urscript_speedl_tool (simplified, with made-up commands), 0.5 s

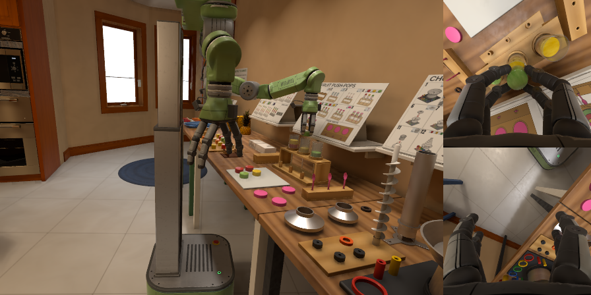R -4 177 621, 0 100 0, 65 0 76, 126, tips 18 -74 147, 18 74 147, -18 74 147, -18 -74 147. L 417 198 1184, 0 100 0, 23 0 97, 21, tips 19 19 146, 18 -18 146, -18 -18 146, -18 18 146. Base. Camera 415, 1 24 97, 100 -5 0

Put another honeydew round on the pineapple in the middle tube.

right: speedl(in_tool([0.000, 0.000, 0.000, 0.00, 0.00, 0.00]), a=5)
right: rq_move(0)
right: set_thumb([0.000, 0.000, 0.000])
right: set_index([0.000, 0.000, 0.000])
right: set_middle([0.000, 0.000, 0.000])
right: set_ring([0.000, 0.000, 0.000])
left: speedl(in_tool([-0.001, 0.000, 0.024, 0.00, 0.00, 0.00]), a=5)
left: rq_move(244)
left: set_thumb([0.000, 0.000, 0.000])
left: set_index([0.000, 0.000, 0.000])
left: set_middle([0.000, 0.000, 0.000])
left: set_ring([0.000, 0.000, 0.000])
set_base([0.000, 0.000, 0.000])
